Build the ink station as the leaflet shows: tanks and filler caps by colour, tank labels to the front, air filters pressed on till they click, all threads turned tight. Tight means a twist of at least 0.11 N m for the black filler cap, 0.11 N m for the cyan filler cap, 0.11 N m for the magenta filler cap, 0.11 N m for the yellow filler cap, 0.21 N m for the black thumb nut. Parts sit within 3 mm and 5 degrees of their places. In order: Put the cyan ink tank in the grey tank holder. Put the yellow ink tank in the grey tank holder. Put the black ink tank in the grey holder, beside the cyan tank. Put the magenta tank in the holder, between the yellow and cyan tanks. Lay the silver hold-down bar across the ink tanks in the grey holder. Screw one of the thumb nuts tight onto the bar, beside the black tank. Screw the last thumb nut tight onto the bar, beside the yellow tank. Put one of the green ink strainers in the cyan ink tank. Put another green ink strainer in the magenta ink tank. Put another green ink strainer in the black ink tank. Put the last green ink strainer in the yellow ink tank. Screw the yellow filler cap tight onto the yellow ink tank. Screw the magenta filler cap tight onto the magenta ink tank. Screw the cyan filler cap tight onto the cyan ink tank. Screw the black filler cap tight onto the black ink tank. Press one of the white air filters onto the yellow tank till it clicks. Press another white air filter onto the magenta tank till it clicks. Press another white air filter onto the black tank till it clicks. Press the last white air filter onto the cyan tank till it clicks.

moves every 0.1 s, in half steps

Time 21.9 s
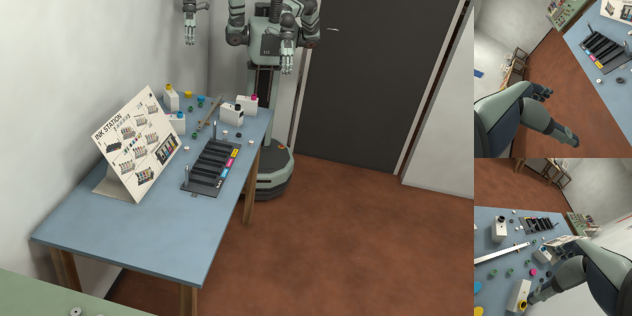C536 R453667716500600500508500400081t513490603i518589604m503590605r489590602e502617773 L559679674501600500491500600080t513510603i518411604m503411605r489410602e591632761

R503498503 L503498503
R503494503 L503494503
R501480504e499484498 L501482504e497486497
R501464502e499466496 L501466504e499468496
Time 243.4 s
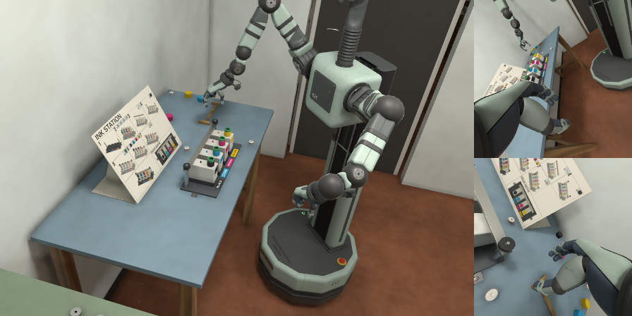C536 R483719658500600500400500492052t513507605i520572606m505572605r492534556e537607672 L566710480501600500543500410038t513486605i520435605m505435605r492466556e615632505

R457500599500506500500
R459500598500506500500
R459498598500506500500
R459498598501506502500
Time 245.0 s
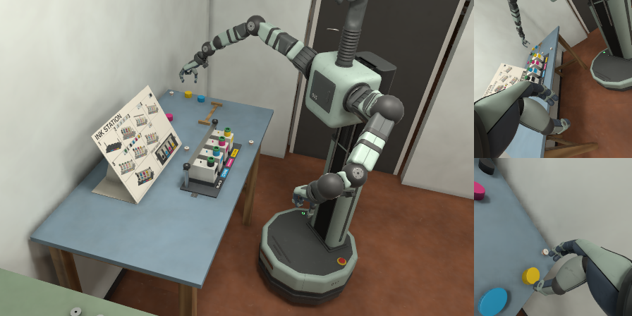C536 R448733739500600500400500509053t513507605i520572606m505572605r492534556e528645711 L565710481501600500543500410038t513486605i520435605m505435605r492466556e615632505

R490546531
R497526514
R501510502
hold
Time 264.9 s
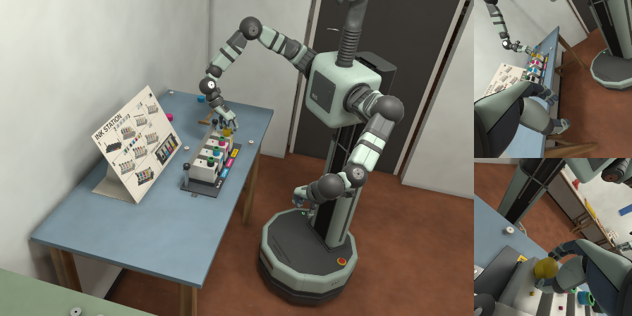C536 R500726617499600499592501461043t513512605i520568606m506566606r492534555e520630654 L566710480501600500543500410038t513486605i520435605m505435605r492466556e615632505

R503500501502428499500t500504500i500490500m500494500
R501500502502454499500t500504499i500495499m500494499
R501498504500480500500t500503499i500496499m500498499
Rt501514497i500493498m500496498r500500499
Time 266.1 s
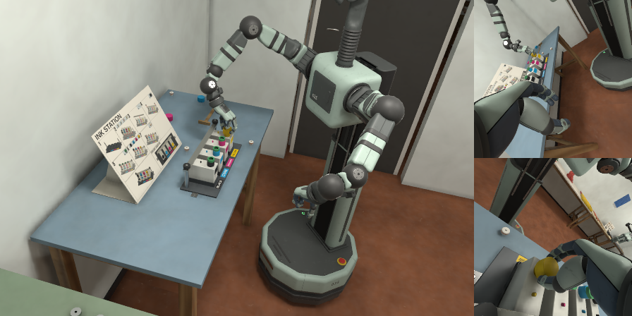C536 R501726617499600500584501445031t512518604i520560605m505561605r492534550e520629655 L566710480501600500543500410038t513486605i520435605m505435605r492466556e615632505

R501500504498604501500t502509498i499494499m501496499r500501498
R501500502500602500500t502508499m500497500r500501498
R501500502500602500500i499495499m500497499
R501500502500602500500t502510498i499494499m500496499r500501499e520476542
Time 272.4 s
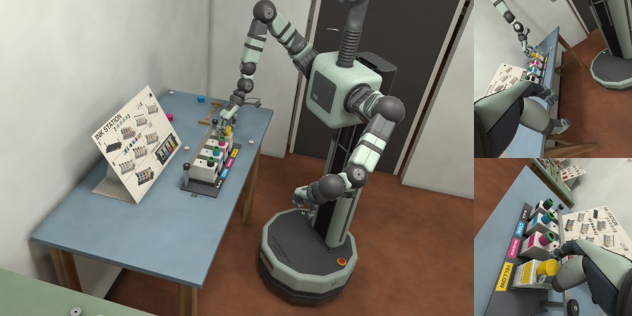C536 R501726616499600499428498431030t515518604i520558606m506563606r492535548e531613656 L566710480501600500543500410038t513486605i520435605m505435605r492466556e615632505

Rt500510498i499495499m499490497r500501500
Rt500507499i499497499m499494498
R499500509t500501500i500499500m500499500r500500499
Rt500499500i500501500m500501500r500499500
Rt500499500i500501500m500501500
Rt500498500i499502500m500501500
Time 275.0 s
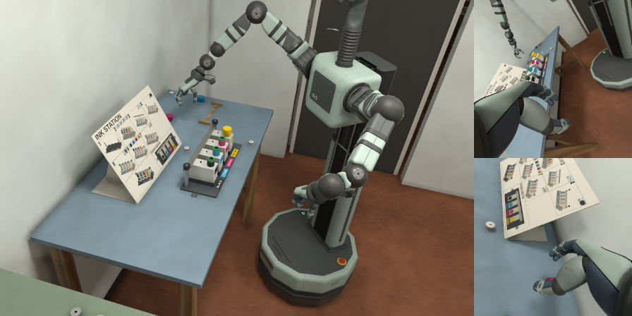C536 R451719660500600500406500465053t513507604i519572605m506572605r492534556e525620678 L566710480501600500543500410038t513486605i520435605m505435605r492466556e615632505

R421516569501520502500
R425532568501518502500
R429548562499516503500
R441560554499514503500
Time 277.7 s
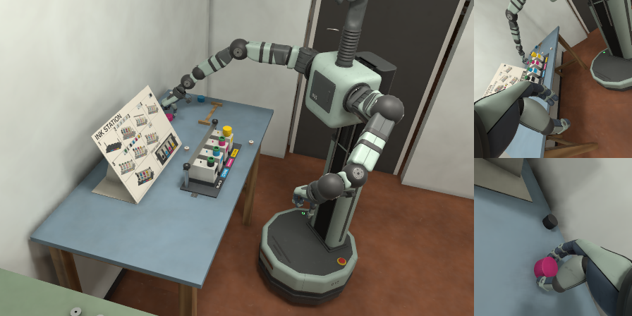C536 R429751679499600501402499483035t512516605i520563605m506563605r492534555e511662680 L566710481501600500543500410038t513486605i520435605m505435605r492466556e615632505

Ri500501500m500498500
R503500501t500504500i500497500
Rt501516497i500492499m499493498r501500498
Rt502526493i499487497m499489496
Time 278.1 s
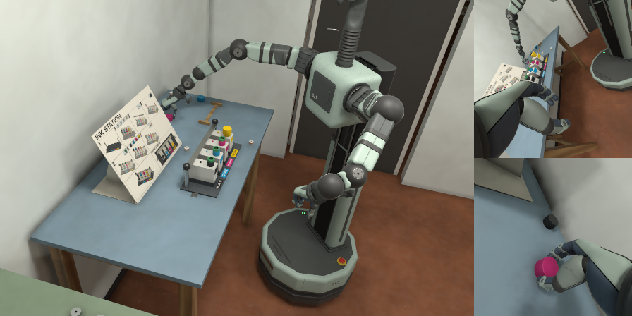C536 R429752679499600501402499483032t513517604i520562605m505562605r491534554e511662680 L565710481501600500543500410038t513486605i520435605m505435605r492466556e615632505

Rt502522494i499489498m499490497r501500497
Rt502522494i499487498m500488497
Rr500500498
R503496501t501520494i499488497m500489497r500500498
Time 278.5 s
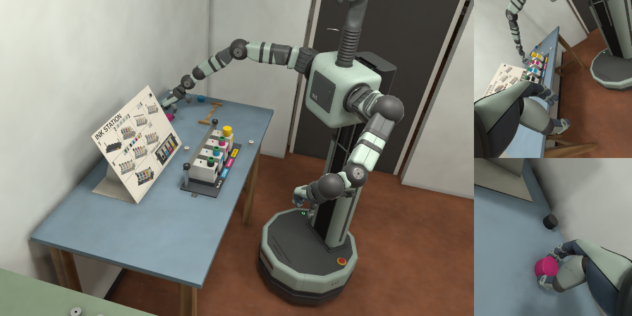C536 R429752679499600501402499483031t513518604i520561606m505561605r492534552e511662680 L566710481501600500543500410038t513486605i520435605m505435605r492466556e615632505

R503490501t501518495i498491497m500491497r500500498
R503478501t501514497i498493498m500493498r500500498
R504456499t501512498i499494499m500495499r500500498
R507436495500496500500m500494498r500500498
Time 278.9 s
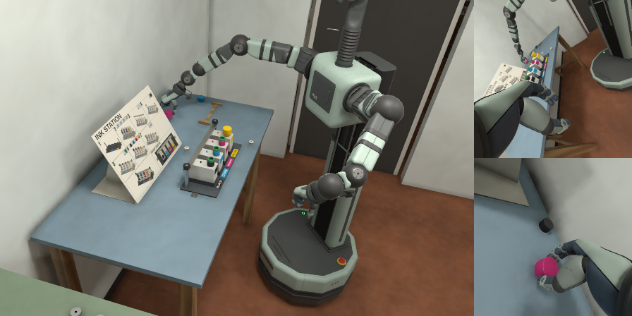C536 R429745679499600501402499482032t512517604i520561605m505561605r492534549e511657680 L565710481501600500543500410038t513486605i520435605m505435605r492466556e615632505

R516422486500484500500t501513497r500501498
R525412476500472500500
R537406461500458500500
R545408449500446500500t501514497r499501499
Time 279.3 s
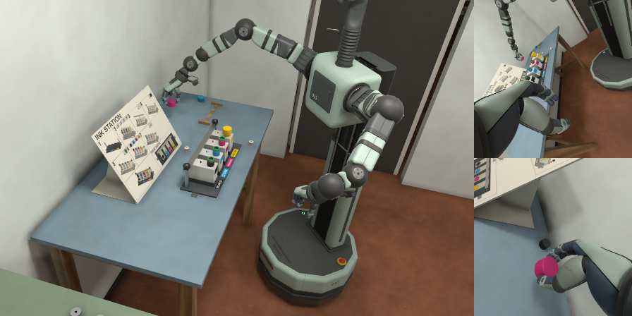C536 R435726672499600501409499458031t512517604i520561605m505561605r492535548e515641682 L566710481501600500543500410038t513486605i520435605m505435605r492466556e615632505

R552418443500440500500t501516496i499492498m500492498
R554432438499436498500t501517496i499491498
R556454437499434498500r500501500
R556472437500432500500
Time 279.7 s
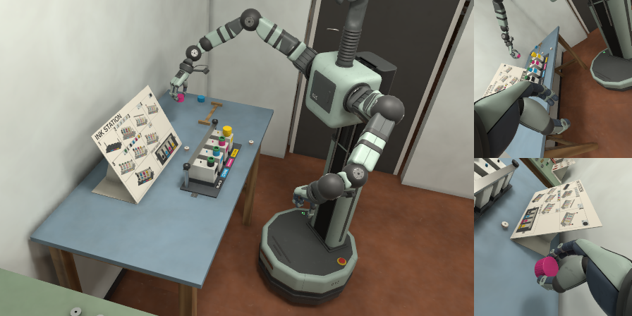C536 R447713658499600501439500420031t512517604i520561605m505561605r491536547e520630682 L566710480501600500543500410038t513486605i520435605m505435605r492466556e615632505

R554486438500432500500
R554496438499434498500
R556500437499434498500
R556500437500434500500
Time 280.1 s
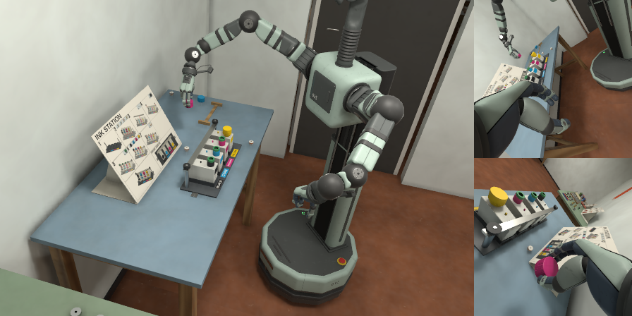C536 R458712644499600500486500401031t512517604i520561605m505561605r491536547e519630678 L566710480501600500543500410038t513486605i520435605m505435605r492466556e615632505

R555498440500436500500
R556498437499434498500
R554500438499434498500
R555500440500436500500t502516497
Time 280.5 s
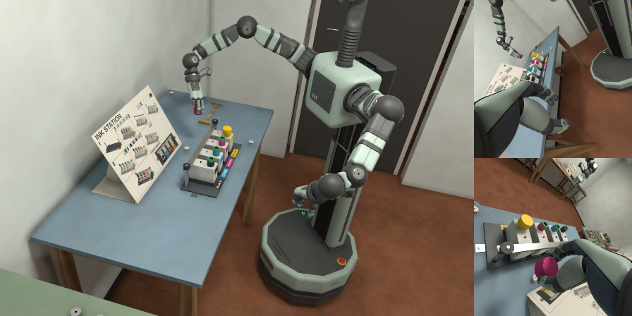C536 R468712631499600500530501405031t512517604i520561605m505561605r491536547e516634670 L566710480501600500543500410038t513486605i520435605m505435605r492466556e615632505

R556500439500436500500
R556498439500436500500
R556498439500434500500
R555500440499434498500t501515497i498493499m500493498
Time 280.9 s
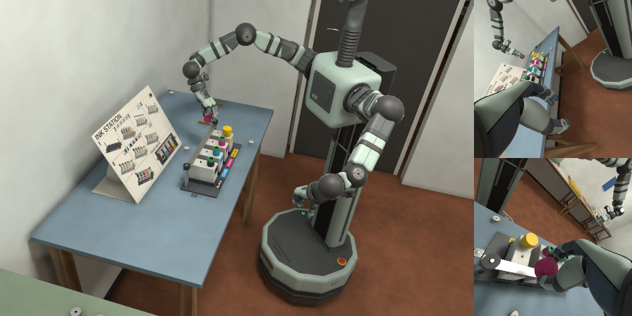C536 R482712615498600500577501436031t513517605i520561605m505561605r491536547e515638659 L566710480501600500543500410038t513486605i520435605m505435605r492466556e615632505

R555502440499434498500t501514497m500494498
R553504440500436500500
R549512448500444500500t501513497
R544522456500454500500
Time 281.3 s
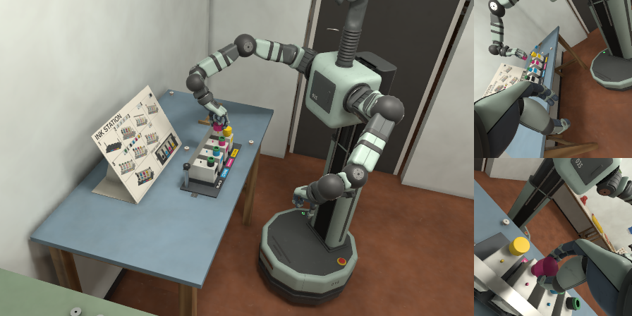C536 R491714603499600500596501473031t513517605i519561606m505561605r491536547e515645647 L566710480501600500543500410038t513486605i520435605m505435605r492466556e615632505

R530524472500466500500i499493498
R520520484500480500500
R511512494500490500500t501515497i499492498
Rt501517496m500492498
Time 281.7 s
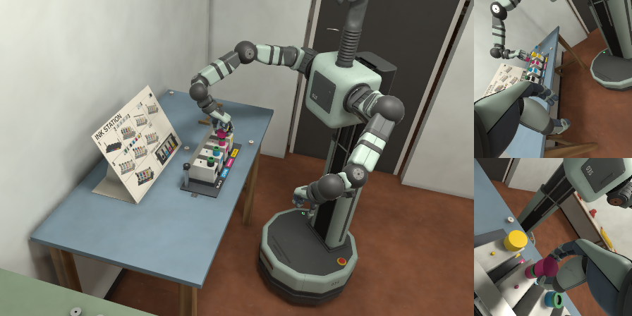C536 R495718598499600500600501491031t513517604i519561605m505561605r491536547e516650641 L566710480501600500543500410038t513486605i520435605m505435605r492466556e615631505

Rt501519495i499491498
hold
hold
Rt501518496m500491497
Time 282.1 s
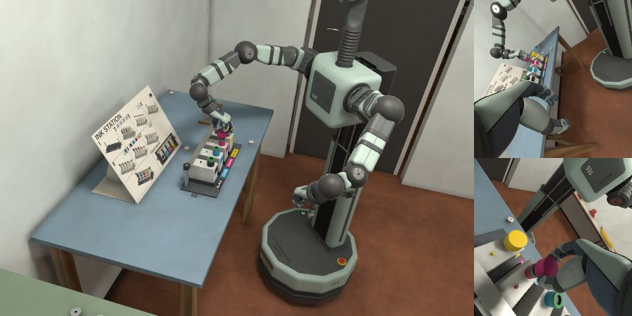C536 R495718598499600500600501491031t513517604i519561605m505561605r491536547e516650641 L566710480501600500543500410038t513486605i520435605m505435605r492466556e615632505

R502498506
R501500508
Rt501517496m500492497
Rt501516497m500493498
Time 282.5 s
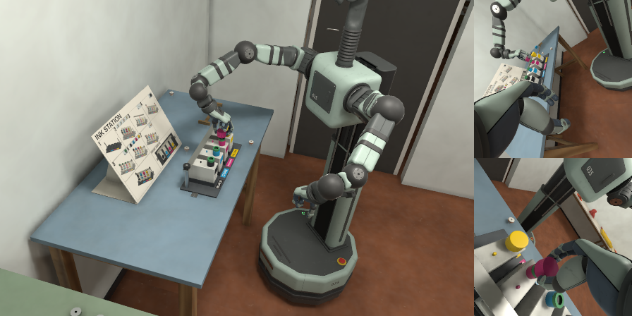C536 R495718599499600500600501491031t512517604i519561605m505561605r491536547e516650641 L566710480501600500543500410038t513486605i520435605m505435605r492466556e615632505

R503498503i499492499
hold
hold
hold
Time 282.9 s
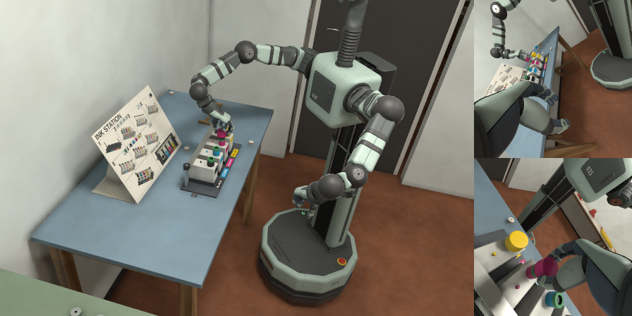C536 R495718599499600500600501490031t512517605i519561606m505561605r491536547e516649641 L566710480501600500543500410038t513486605i520435605m505435605r492466556e615632505

R506502504t501514497i499493498m500494498
R506506504498500501500t500513497
R503514503t500512498i500494499
R503524503
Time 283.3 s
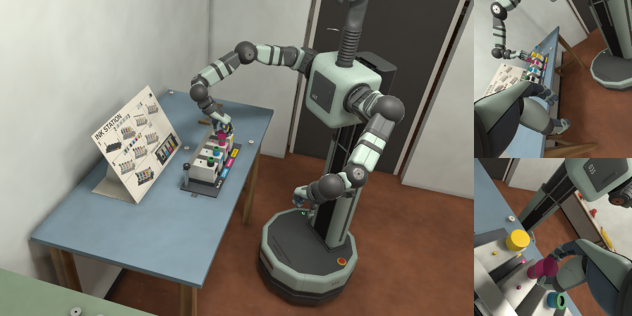C536 R496721599499600500600501491032t512517605i520561605m505561605r491536547e516650641 L566710480501600500543500410038t513486605i520435605m505435605r492466556e615632505

R503526503t501515497i499493499m500493498
R503520503
R501514504t501514497m500494498
R503510503
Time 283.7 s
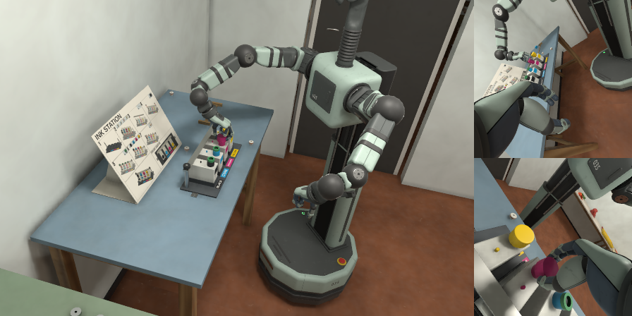C536 R496725598499600500600501491032t512517605i519561605m505561605r491536547e516653639 L566710480501600500543500410038t513486605i520435605m505435605r492466556e615631505

hold
R501500504
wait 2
R501500504500524500500
R503500503500550500500
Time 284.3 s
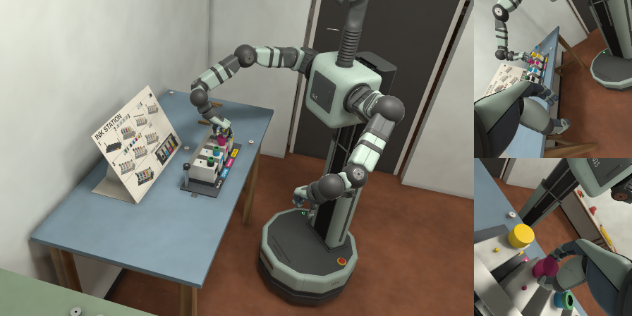C536 R496725598499600500599501488031t512517605i519561605m505561605r491536547e516652640 L566710480501600500543500410038t513486605i520435605m505435605r492466556e615632505

R505500502500574500500e511436507
R505500502499596498500
R503500503498604501500t502515496i499492498m500493498
R501500504498606501500
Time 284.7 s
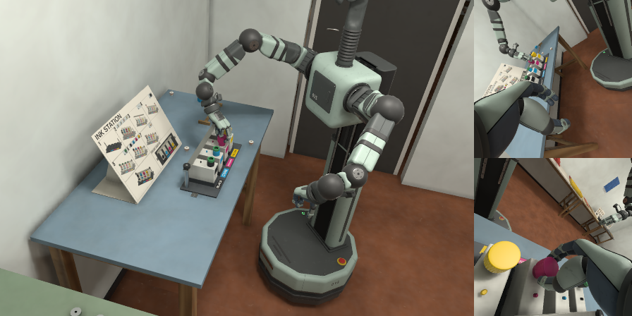C536 R496725598499600500574500433031t511517604i519561605m505561605r491536547e521635641 L566710480501600500543500410038t513486605i520435605m505435605r492466556e615632505

R501498504500606500500
R501498502500606500500t503518496i499491498m500491498
R501500502500606500500t503521495i499489497m500490497
R501498502500604500500
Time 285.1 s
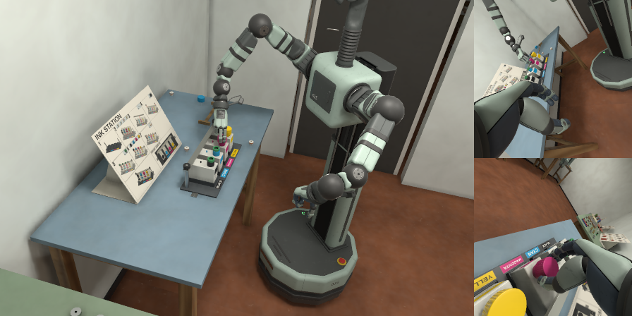C536 R496725598499600500491500400031t512517604i519561605m505561605r491536547e529621642 L566710480501600500543500410038t513486605i520435605m505435605r492466556e615632505

R503498501500602500500
R503500501500602500500i499490498
R501500502501600502500t503519495m500491497e548484457
R503500501501596502500e523496477
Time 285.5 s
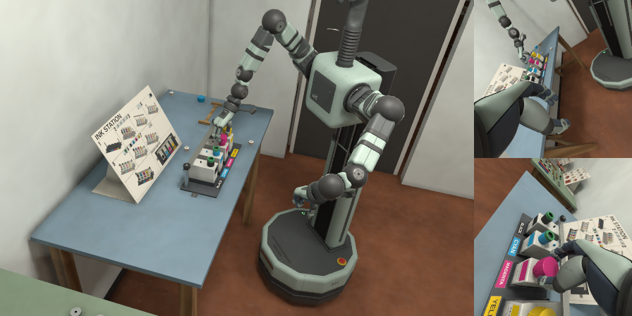C536 R496725598499600500424499435031t512517604i520561605m505561605r491536547e541614633 L566711480501600500543500410038t513486605i520435605m505435605r492466556e615632505

R501500502498598501500t502517496i499491498m500492498e517508466
R500500500498600501500e503524463
R501498497500602500500e484540468
R501498497500606500500t502515497i498492498m500493498e482550462
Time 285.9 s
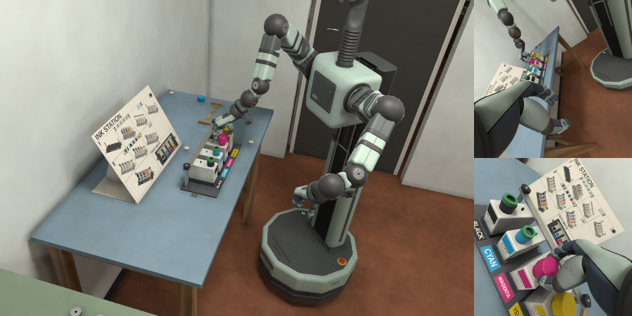C536 R496725598499600499400499505031t512517604i520561605m506561605r491536547e541618627 L566710480501600500543500410038t513486605i520435605m505435605r492466556e615632505

R502500499500596500500t501507499i499496499m500496499e484552463
R503500501499574498500t501500500i501500500m500499500e484546474
R503498503499544498500i500501500m500501500
Rt501500500i500501500
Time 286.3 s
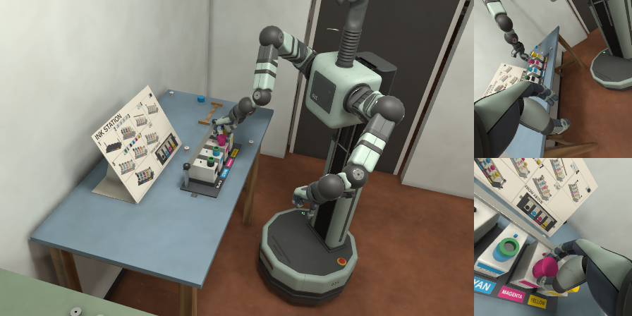C536 R496725598499600499418500557034t512515604i521562605m506562605r491536547e538627622 L566711480501600500543500410038t513486605i520435605m505435605r492466556e615631505

R503498503500490500500t500499500i500501500m500501500
R501498502500464500500i500501500m500501500
R501498502500436500500t500495500i500505500m500505500r500500501
R501500504500412500500t500494500i500507500m500507500r500499504
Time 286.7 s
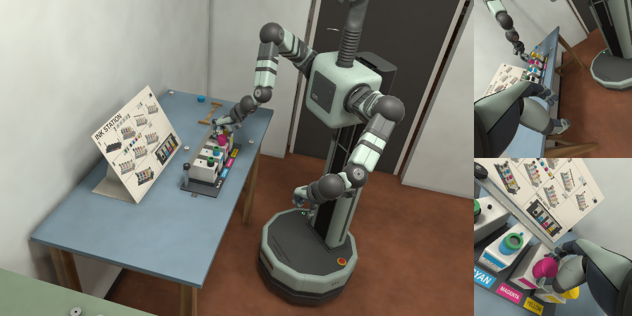C536 R496725598499600499406499534038t512514604i520564605m506564605r491536547e538623625 L566710480501600500543500410038t513486605i520435605m505435605r492466556e615631505

R501500504500400500500
R501500504500398500500r500499504
R501498504498402501500r500499504
R501498504497406499500r500499504
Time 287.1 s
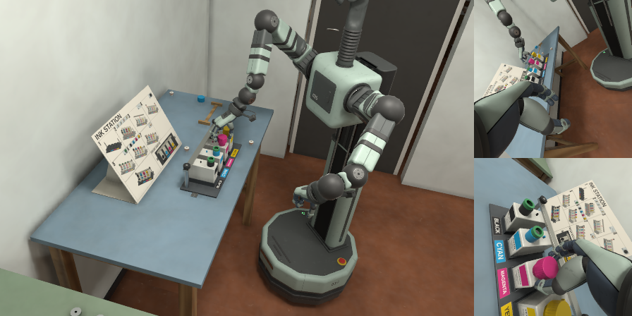C536 R496725598499600500409499460048t512509604i520570605m506570605r491535552e532617642 L566710480501600500543500410038t513486605i520435605m505435605r492466556e615632505

R501498502500406500500
R501500502500404500500
R501500502497400499500
R499498503497396499500
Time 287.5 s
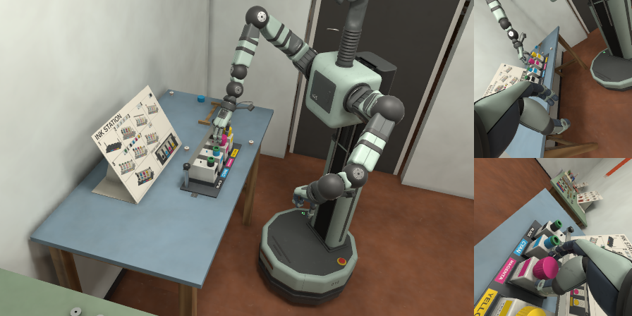C536 R496725598499600500459499409049t512509604i520570605m506570605r491534555e524621660 L566710480501600500543500410038t513486605i520435605m505435605r492466556e615632505

R499500504500392500500
R501500504500392500500
R501500504500394500500t500502500i500498500m500498500
R501498502500394500500t500506500i500495500m500494500
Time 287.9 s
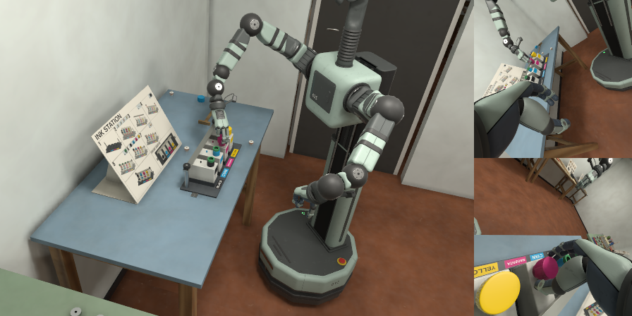C536 R496725598498600500538500408048t512509604i520570605m506570605r491534555e519629658 L566710480501600500543500410038t513486605i520435605m505435605r492466556e615632505

R501500504500400500500t500509500m500495500
R501500504500418500500t500505500i500495500m500495500
R501500504500442500500t500504500i500495500m500495500
R504498505502472499500t500504500i500495500m500495500
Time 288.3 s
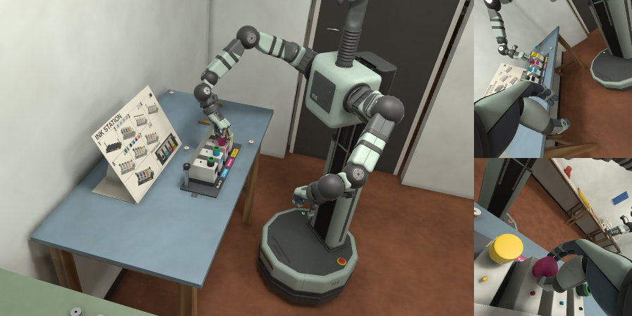C536 R495725598498600499585501448035t512516605i520564605m506563605r491534555e517638648 L566711480501600500543500410038t513486605i520435605m505435605r492466556e615632505

Rt501506499i499497500m499497499
R501500504500500500500t501516497i499494499m499494498r500500498
Rt502526492i498489497m499490496
Rr500500498
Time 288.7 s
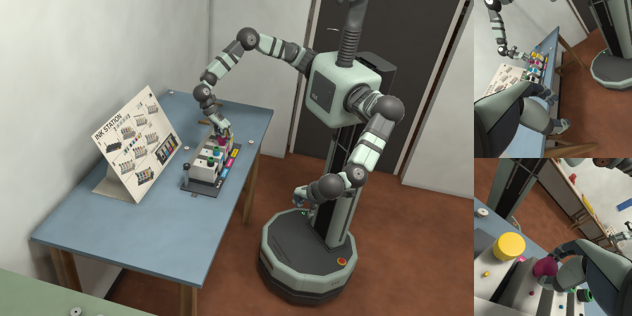C536 R496725599498600500587501450031t512518604i520562605m505561605r491534554e517638647 L566710480501600500543500410038t513486605i520435605m505435605r492466556e615631505

R503498501500506500500t502525492i499487497m500488496r500500498
R503498503500526500500t502523493r500500498
R501500504498550501500t502522494i499488498m500489497r500500498
R501500504500576500500t502519495i498489498m500490497r500500498
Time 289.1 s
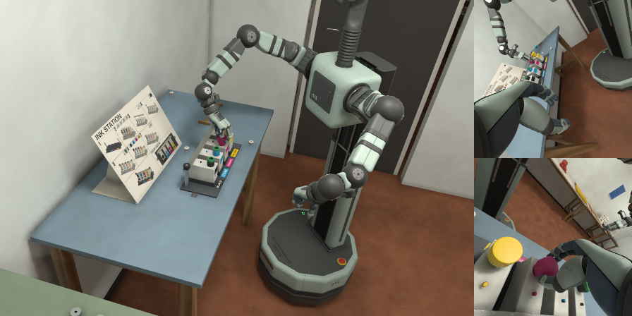C536 R496725599498600500575501434030t512518604i521561605m505561605r491534551e518635651 L566710480501600500543500410038t513486605i520435605m505435605r492466556e615632505

R503500503499596498500t502517496i498491498m500492498r500500498
R503500501497604499500t502514497i499492499m500493499r500501498
R501500502500606500500t502512498i499494499m500494499r500501498
R501500502500606500500t502512498r500501498
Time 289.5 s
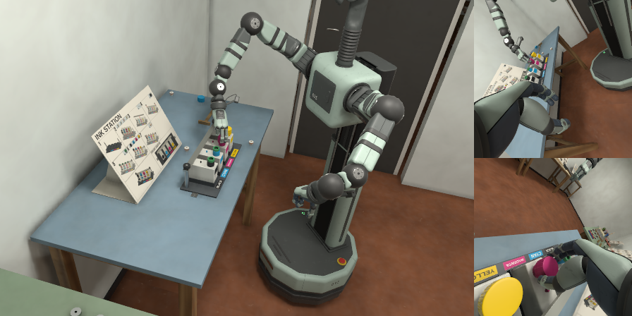C536 R496725599499600500508500400031t512518604i520562605m505561605r491535549e521626660 L566710481501600500543500410038t513486605i520435605m505435605r492466556e615632505

R503500501500606500500t501511498r500501498
R501500502500602500500t501510498i499495499m501495499e522474473
R501502502500600500500
R501502502501596502500
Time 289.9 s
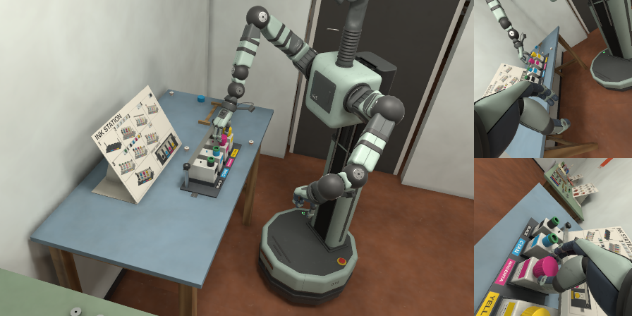C536 R496725598500600499435499424032t511517604i520562605m505562605r491536547e527619655 L566710480501600500543500410038t513486605i520435605m505435605r492466556e615632505

R501500502503594501500t502512498i499494499m500494498
R501502502502596499500t502513497i499493499
R501502502500598500500t502514497m499493498
R501500502500602500500
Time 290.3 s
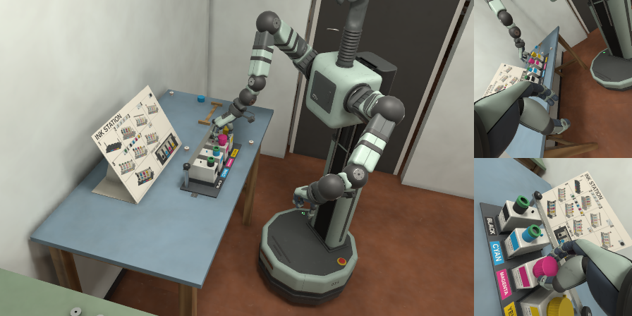C536 R496725598499600499401499486031t512517604i520562605m505561605r491536547e536618634 L566711480501600500543500410038t513486605i520435605m505435605r492466556e615632505

R499500503500606500500e518542425
R501500502500592500500t501507499i500497499m500497499
R503500501500570500500t500499500i500501500m501500500
R503500501500544500500m501501500
